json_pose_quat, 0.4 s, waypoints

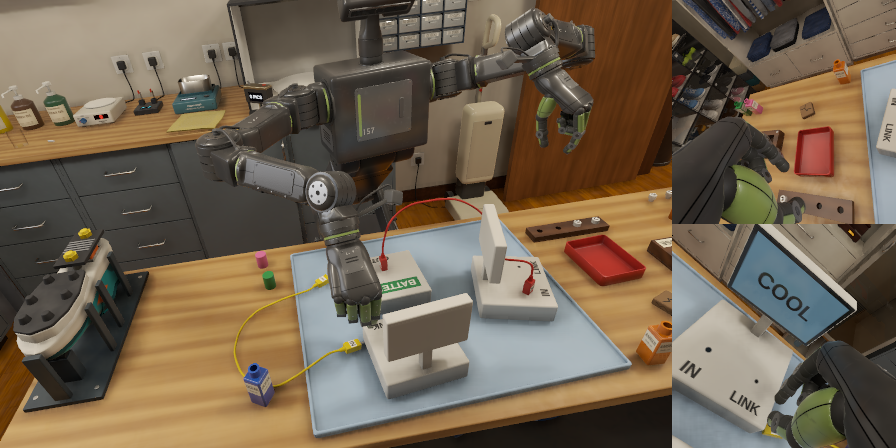R 616 -267 82, 0 2 -100, 100 -8 0, 1, tips 15 35 124, 16 58 125, 6 44 73, -10 40 65, -21 39 58. L 487 203 240, 0 0 -100, -93 -38 0, 17, tips 15 -25 124, 15 -69 125, 6 -43 74, -10 -40 66, -22 -39 59. Base. Camera 1064 -431 612, -79 22 -57, 33 94 -9
{"right": {"position": [0.616, -0.267, 0.082], "rotation": [0.006, -0.735, -0.678, -0.007], "gripper": 0.001, "thumb": [0.015, 0.035, 0.124], "index": [0.016, 0.058, 0.125], "middle": [0.006, 0.044, 0.073], "ring": [-0.010, 0.040, 0.065], "little": [-0.021, 0.039, 0.058]}, "left": {"position": [0.487, 0.203, 0.240], "rotation": [0.002, 0.829, -0.559, 0.001], "gripper": 0.017, "thumb": [0.015, -0.025, 0.124], "index": [0.015, -0.069, 0.125], "middle": [0.006, -0.043, 0.074], "ring": [-0.010, -0.040, 0.066], "little": [-0.022, -0.039, 0.059]}, "base": [0.000, 0.000, 0.000]}

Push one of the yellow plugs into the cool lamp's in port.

{"right": {"position": [0.616, -0.272, 0.105], "rotation": [0.014, -0.730, -0.683, -0.021], "gripper": 0.018, "thumb": [0.015, 0.024, 0.124], "index": [0.015, 0.071, 0.126], "middle": [0.006, 0.044, 0.074], "ring": [-0.010, 0.040, 0.066], "little": [-0.021, 0.039, 0.059]}, "left": {"thumb": [0.016, -0.024, 0.124], "ring": [-0.010, -0.040, 0.065], "little": [-0.021, -0.039, 0.059]}}
